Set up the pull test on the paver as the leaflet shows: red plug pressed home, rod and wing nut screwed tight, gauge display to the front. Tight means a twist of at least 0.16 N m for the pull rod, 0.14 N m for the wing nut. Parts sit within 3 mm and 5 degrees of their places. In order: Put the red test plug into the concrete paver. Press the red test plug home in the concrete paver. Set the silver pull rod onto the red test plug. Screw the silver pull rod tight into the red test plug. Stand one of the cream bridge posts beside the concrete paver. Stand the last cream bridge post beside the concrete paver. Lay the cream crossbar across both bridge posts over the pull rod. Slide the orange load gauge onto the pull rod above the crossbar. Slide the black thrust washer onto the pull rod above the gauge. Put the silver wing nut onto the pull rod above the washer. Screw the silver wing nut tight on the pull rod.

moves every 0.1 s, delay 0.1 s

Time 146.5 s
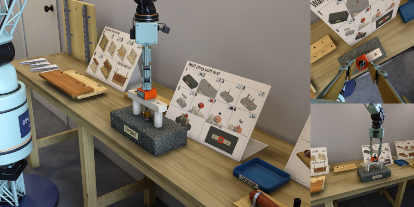C523 R493628615500600500515500401053e399483654

R500500500500459500500
R500500500500459500500
R500500500500460500500
R500500500500460500500
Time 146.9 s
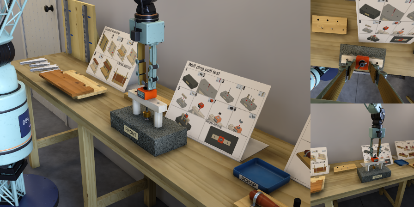C523 R493628615500600500564500424053e399483653

R500500500500460500500
R500500500500460500500
R500500500500459500500
R500500500500459500500
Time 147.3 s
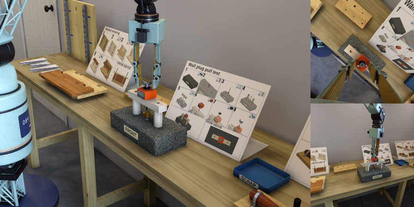C523 R493628615500600500597500475053e399483653

R500500500500460499500
R500500500500460499500
R500500500500460500500
R500500500499459500500
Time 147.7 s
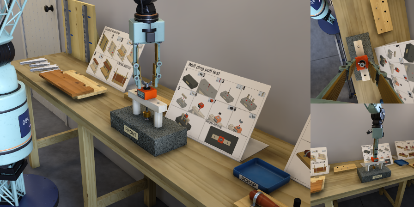C523 R493628615500600500593500536053e399483653

R500500500500459500500
R499499500500462500500
R500500500500477500500
hold
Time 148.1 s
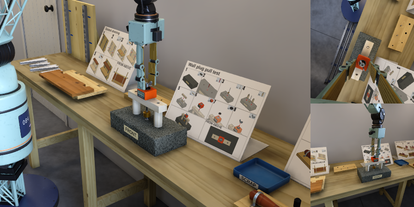C523 R493628615500600500559500581053e399483654

hold
R500500500500500500460
R500500500500500500460
R500500500500501500460
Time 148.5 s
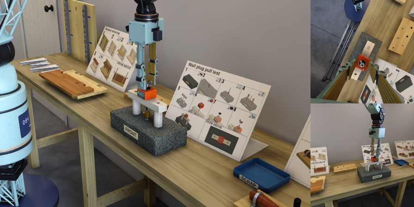C523 R493628616500600500557500582047e399483654

R500500500500501500460
R500500500500500500500
hold
R500500500500503500500
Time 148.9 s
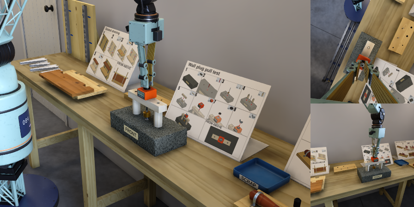C523 R493628616500600500557500582016e399483654

R500500500500517500500
R500500500500532500500
R500500500500539500500
R500500500500541500500
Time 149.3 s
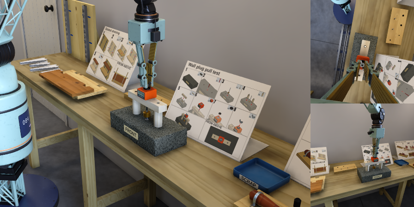C523 R493628616500600500581500559016e399483654

R500500500500541500500
R500500500500540500500
R500500500500541500500
R500500500500541500500
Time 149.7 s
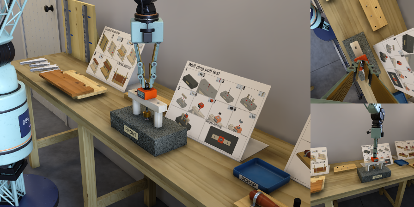C523 R493628616500600500600500493016e399483654

R500500500500541500500
R500500500500541500500
R500500500500540500500
R500500500500540500500
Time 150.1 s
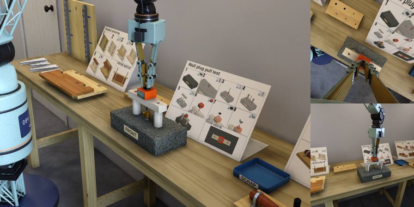C523 R493628616500600500582500442016e399483654

R500500500500541500500
R500500500500541500500
R500500500500540500500
R500500500500540500500
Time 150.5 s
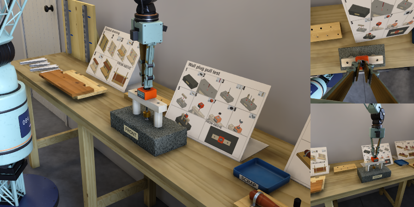C523 R493628616500600500526500404016e399483654

R500500500500541500500
R500500500500541500500
R500500500500541500500
R500500500500541500500
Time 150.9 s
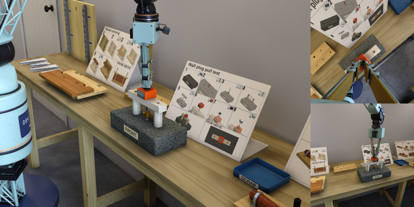C523 R493628616500600500465500406016e399483654

R500500500500540500500
R500500500500540500500
R500500500500541500500
R500500500500541500500
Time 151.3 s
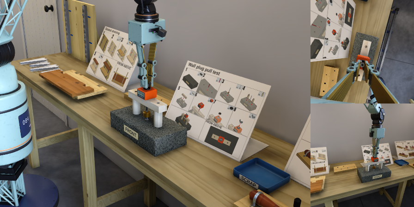C523 R493628616500600500422500438016e399483654

R500500500500540500500
R500500500500541500500
R500500500500541500500
R500500500500540500500
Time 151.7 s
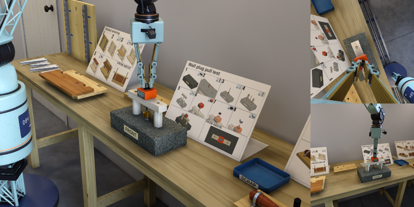C523 R493628616500600500400500495016e399483654

R500500500500540500500
R500500500500541500500
R500500500500541500500
R500500500500540500500
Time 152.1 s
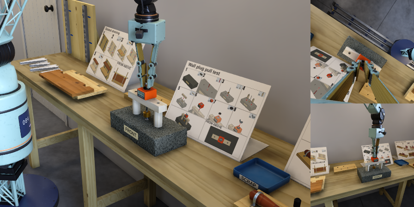C523 R493628616500600500416500554016e399483654

R500500500500541500500
R500500500500541500500
R500500500500540500500
R500500500500540500500
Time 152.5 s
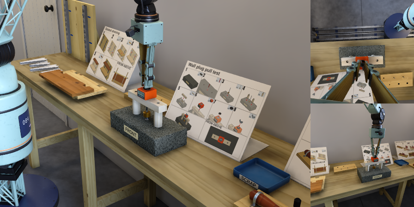C523 R493628616500600500462500593016e399483654

R500500500500541500500
R500500500500538500500
R500500500500523500500
R500500500500508500500
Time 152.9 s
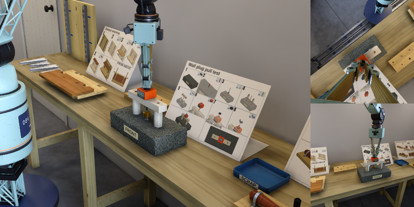C523 R493628616500600500518500598016e399483653

hold
hold
R500500500500500500537
hold
hold
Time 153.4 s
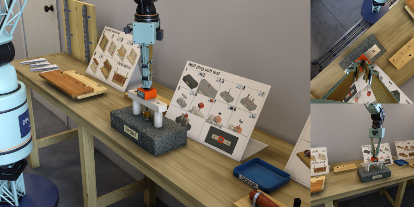C523 R493628615500600500521500598018e399483653

hold
hold
hold
R500500500500497500500
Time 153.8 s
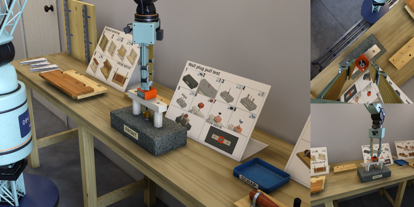C523 R493628615500600500521500598053e399483653

R500500500500483500500
R500500500500468500500
R500500500500460500500
R500500500500459500500
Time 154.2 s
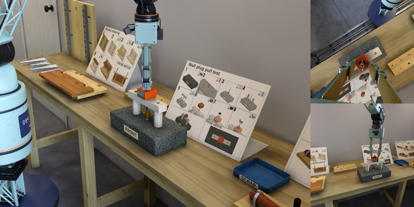C523 R493628615500600500496500600053e399483653

R500500500500459500500
R500500500500459500500
R500500500500459500500
R500500500500460500500
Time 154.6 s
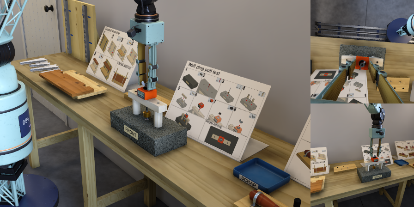C523 R493628615500600500432500574053e400483653

R500500500500460499500
R500500500500459499500
R500500500500459500500
R500500500500460500500
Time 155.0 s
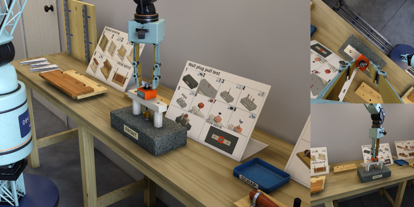C523 R493628615501600500404500528053e399483654

R500500500500460500500
R500499500499460500500
R500500500499460500500
R500500500500459500500
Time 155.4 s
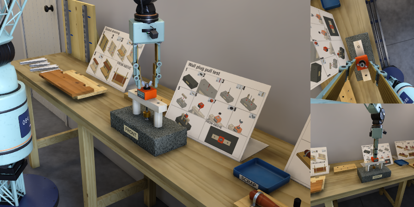C523 R494628615500600500405500467053e399483654

R500500500500459500500
R500500500500460500500
R500500500500460500500
R500500500500460500500
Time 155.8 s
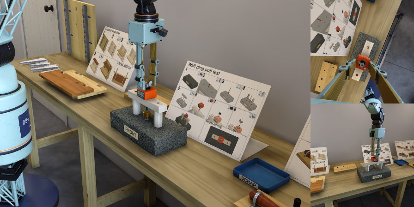C523 R493628616500600500442500418053e399483654

R500500500500460500500
R500499500500459500500
R500500500500459500500
R500500500499459500500
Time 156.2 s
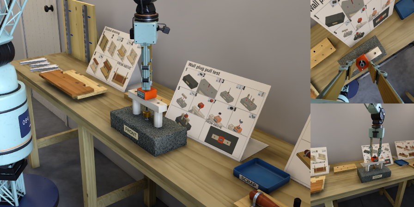C523 R494628615500600500508500400053e399483653

R500500500499460500500
R500500500500460500500
R500500500500459500500
R500500500500460500500
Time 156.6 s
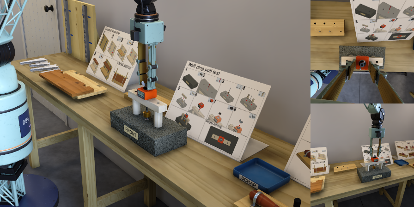C523 R494628615500600500558500419053e399483654

R500500501500460500500
R500500500500460500500
R500500500500459500500
R500500500500459500500
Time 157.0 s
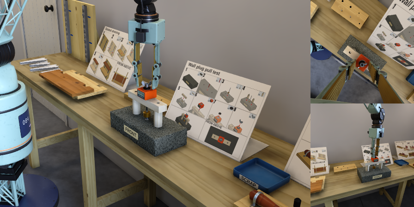C523 R493628616500600500594500467053e399483654

R500500500500459500500
R500500500500460500500
R500500500500460500500
R500500500500460500500
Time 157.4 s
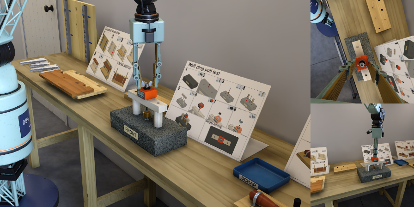C523 R493628616500600500596500528053e399483654

R500500500500459500500
R500500500500462500500
R500500500500477500500
hold
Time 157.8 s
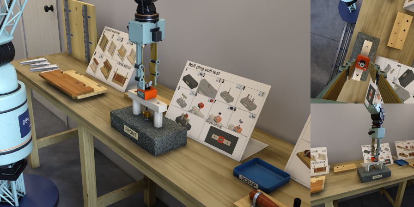C523 R493628616500600500563500578053e400483654

hold
R500500500500500500460
R500500500500500500460
R500500500500500500460
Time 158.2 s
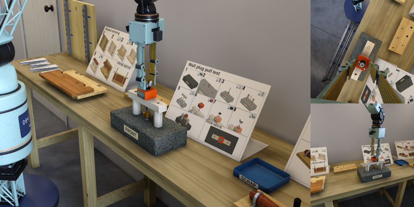C523 R493628616500600500557500582050e399483654

R500500500500500500460
R500500500500500500468
hold
R500500500500503500500
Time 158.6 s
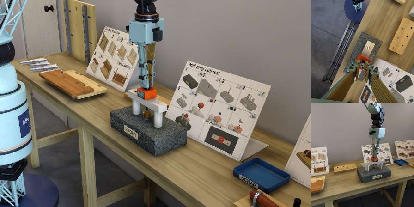C523 R493628616500600500557500582016e399483654

R500500500500517500500
R500500500500533500500
R500500500500540500500
R500500500500541500500
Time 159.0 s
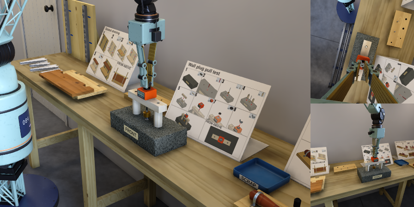C523 R493628616500600500581500559016e399483654

R500500500500541500500
R500500500500540500500
R500500500500540500500
R500500500500541500500
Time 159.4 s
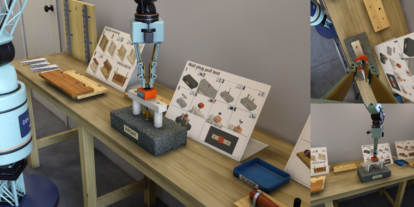C523 R493628616500600500600500509016e399483654

R500500500500541500500
R500500500500540500500
R500500500500540500500
R500500500500541500500
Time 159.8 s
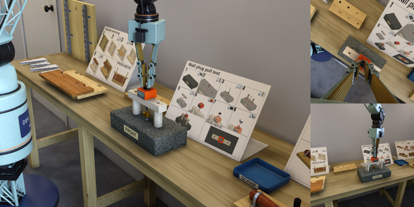C523 R493628616500600500586500449016e399483654

R500500500500541500500
R500500500500541500500
R500500500500541500500
R500500500500540500500
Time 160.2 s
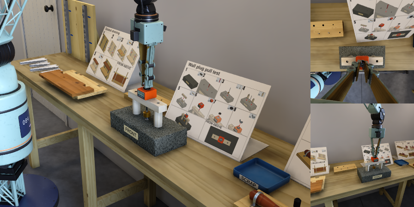C523 R493628616500600500540500409016e399483654

R500500500500540500500
R500500500500541500500
R500500500500541500500
R500500500500540500500
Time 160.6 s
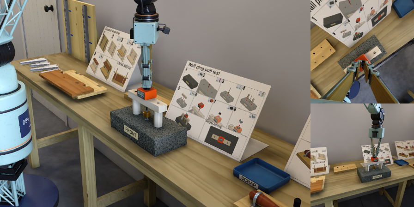C523 R493628615500600500480500402016e399483654

R500500500500541500500
R500500500500541500500
R500500500500541500500
R500500500500541500500
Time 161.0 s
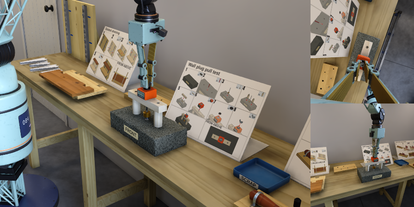C523 R493628615500600500422500438016e399483654

R500500500500540500500
R500500500500540500500
R500500500500541500500
R500500500500540500500
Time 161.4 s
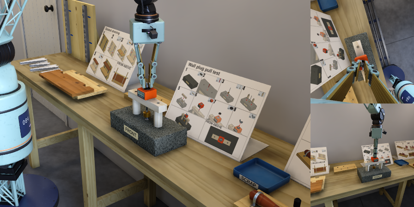C523 R493628615500600500401500487016e399483654

R500500500500541500500
R500500500500541500500
R500500500500540500500
R500500500500540499500
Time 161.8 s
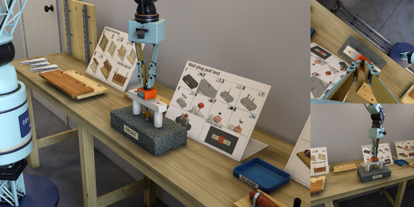C523 R493628615500600500412500547016e400483654

R500500500500541499500
R500500500500541500500
R500500500500541500500
R500500500500540500500
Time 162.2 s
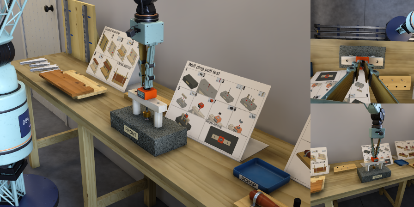C523 R493628615500600500462500593016e400483654

R500500500500541500500
R500500500500538500500
R500500500500523500500
R500500500500508500500
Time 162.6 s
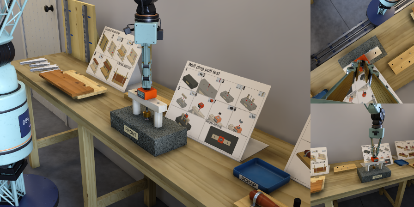C523 R493628615500600500518500598016e399483653

hold
hold
R500500500500500500537
hold
hold
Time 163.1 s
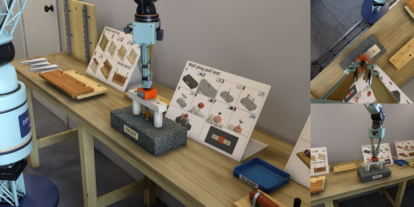C523 R493628615500600500521500598016e400483653

hold
hold
hold
R500500500500497500500
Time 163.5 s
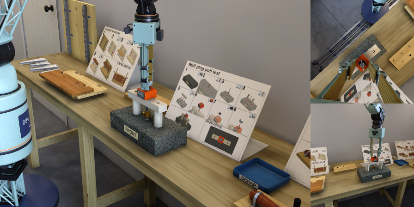C523 R493628615500600500521500598053e400483653

R500500500500483500500
R500500500500467500500
R500500500500460499500
R500500500500459499500
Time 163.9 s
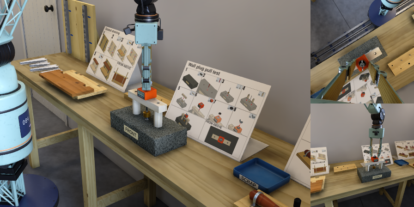C523 R493628615500600500496500600053e400483653

R500499500500460500500
R500500500500460500500
R500500500500459500500
R500500500500459500500
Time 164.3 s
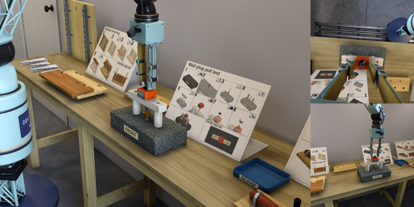C523 R493628616500600500439500579053e399483653

R500500500499460500500
R500500500499459500500
R500499500500459500500
R500500500500460500500
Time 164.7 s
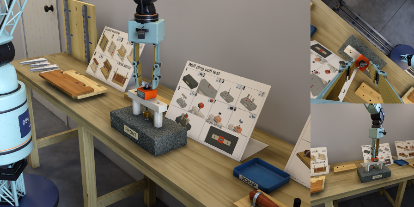C523 R493628616500600500404500528053e399483654

R500500500500460500500
R500500500500460500500
R500500500500459500500
R500500500500459500500
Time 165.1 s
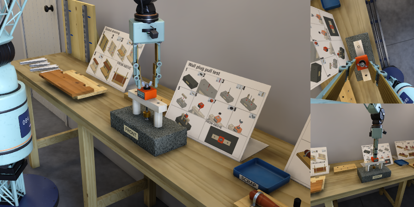C523 R493628615500600500405500467053e399483654

R500500500500459500500
R500500500500460500500
R500500500500460500500
R500500500500460500500
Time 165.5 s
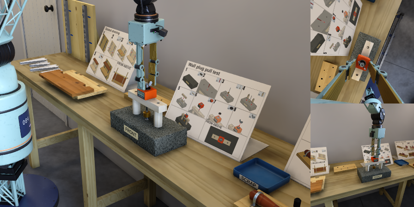C523 R493628616500600500448501414053e399483654

R500500500499459500500
R500500500499459500500
R500500500500460500500
R500500500500460500500
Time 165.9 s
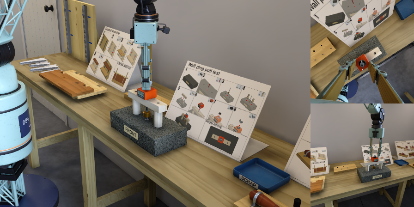C523 R493628616500600500501500400053e399483654

R500500500500460500500
R500499500500460500500
R500500500500459500500
R500500500500459500500
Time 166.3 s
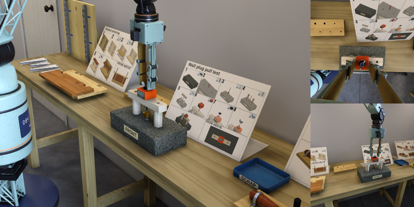C523 R493628615500600500558500418053e399483654

R500500500500460500500
R500500500500460500500
R500500500500459500500
R500500500500459500500
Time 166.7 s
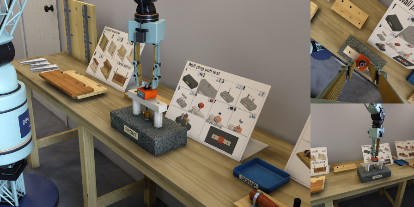C523 R493628615500600500594500467053e399483654

R500500500500460500500
R500500500500460500500
R500500500500460500500
R500500500500459499500
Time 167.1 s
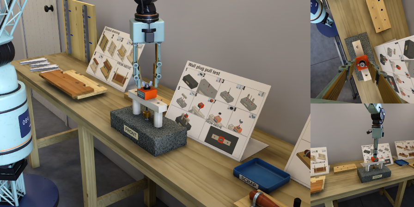C523 R493628615500600500596500528053e399483653

R500500500500459499500
R500500500500462500500
R500500500500477500500
hold
